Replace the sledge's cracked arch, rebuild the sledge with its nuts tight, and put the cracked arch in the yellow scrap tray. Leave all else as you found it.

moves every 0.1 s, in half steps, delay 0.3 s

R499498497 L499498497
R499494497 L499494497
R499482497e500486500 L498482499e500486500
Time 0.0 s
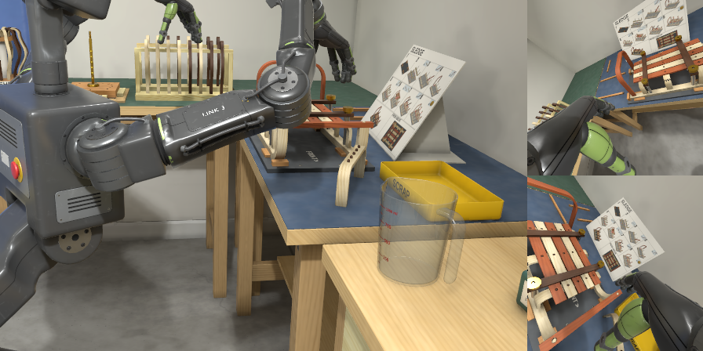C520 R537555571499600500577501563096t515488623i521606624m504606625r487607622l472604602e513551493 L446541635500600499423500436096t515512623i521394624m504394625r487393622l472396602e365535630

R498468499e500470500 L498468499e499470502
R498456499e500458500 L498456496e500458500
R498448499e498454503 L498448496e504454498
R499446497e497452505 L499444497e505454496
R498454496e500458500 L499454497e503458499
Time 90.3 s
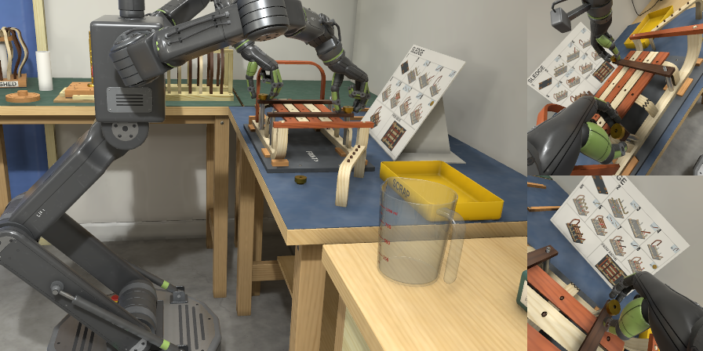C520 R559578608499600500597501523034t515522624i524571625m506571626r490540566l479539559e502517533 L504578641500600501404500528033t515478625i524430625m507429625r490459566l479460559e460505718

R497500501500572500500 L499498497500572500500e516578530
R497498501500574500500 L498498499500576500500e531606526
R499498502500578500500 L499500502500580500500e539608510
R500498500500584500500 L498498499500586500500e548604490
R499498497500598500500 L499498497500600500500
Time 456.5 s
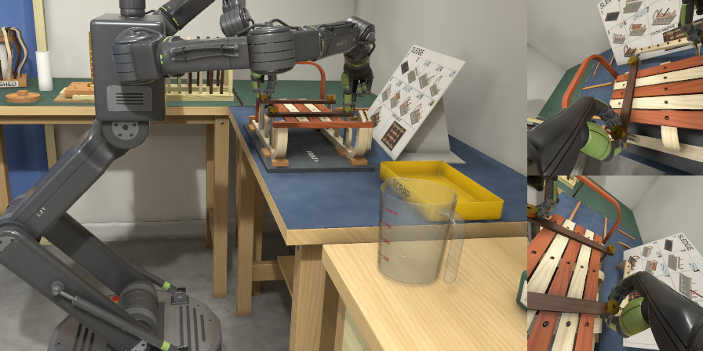C520 R560578608499600500540501592020t515529624i524564625m506564625r490540559l479539554e505532527 L504577641500600500421500439019t516471624i524437625m506437626r490460560l479460554e473497694

R498498503500580500500t501513497m500493497e495448525 L498498503500576500500r500499498l500499499e465532583
R498498503500580500500t501509498i499495499m500495498r499501499l500501499e505472532 L498498503500578500500
R497498501500582500500t502510498r499501499e514496539 L497498505500580500500e455534573
R497498501500584500500l500501499 L498498503499582502500t498486496r499499499l500499499e456534564
R499498502500582500500t502512497i499494498m499494498r500501499 L498498503499582502500
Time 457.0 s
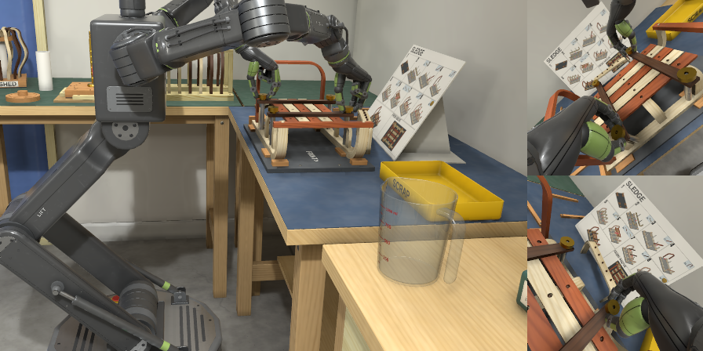C520 R560578608499600500592501540020t514529624i524564625m506564625r490542557l478541552e503520530 L504577641500600501400500510019t516471624i524437625m506437626r490459557l479460552e464504714

R499498502500578500500t502513496m499493498 L499498504497576501500
R499498502500574500500t502510498i499496499m500495499 L501498503497572501500
R497498501500574500500t503512497i499495499m500494498 L501498503499572502500e509564526
R499498502500576500500t503514497 L501498503500576500500e525590520
R499498502499580502500i498494498e505504581 L501498503499578502500e539602507
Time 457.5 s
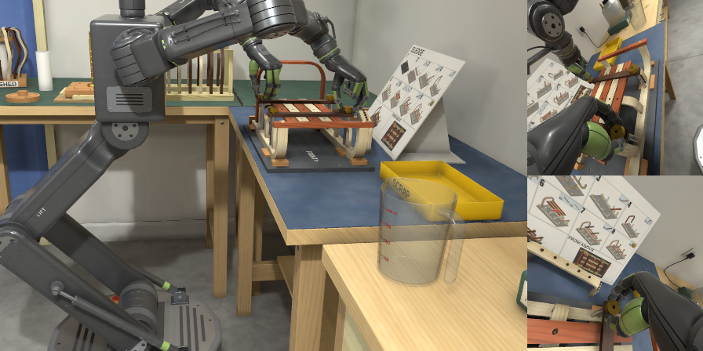C520 R560578608499600501594501467020t514529624i524564625m506564625r490543556l478542551e506517545 L504577641500600500433500575019t515471624i524437626m506436626r490458556l478459551e457514727

R499498502499586502500e502506589 L502498501499586502500e550604488
R500500500500594500500t502512496 L502500501501596503500e558582469
R500498500498592499500t502510497i499495499m500495498 L500498500501592503500
R498498499500556500500t502512497i500494499m500494498e500522556 L500498500499558502500t498488496m500509496r500499499
R497498501500518500500t502513496i499493498m500493497
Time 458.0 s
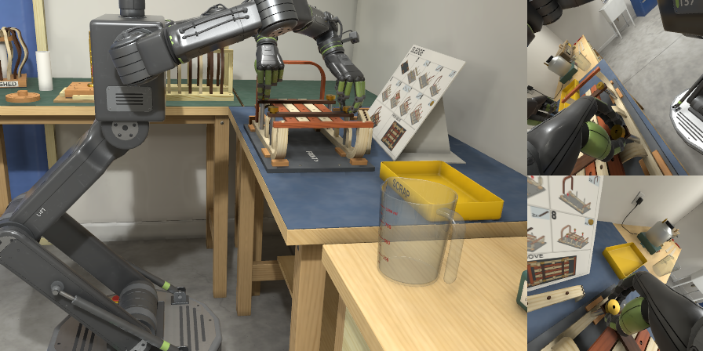C520 R560578609499600500542501409020t515529624i523564625m506564625r490543556l478542551e508520567 L504577641501600501507499600019t516470624i524436626m506436626r490458556l478459551e468538726

R496498499500502500500t502511497i499494498 L498498499501502503500
Rt502509498i499495499m500494498
R498498499t501507498i499496499m500496499 Lt499491498i499506499m500506498
R498498499500498500500t500502500i500499500m500499500 Lt500497500i500501500m500502500
R498498499500488500500t499499500i500501500m500501500 L500498500502488501500t500501500i500498500m500499500
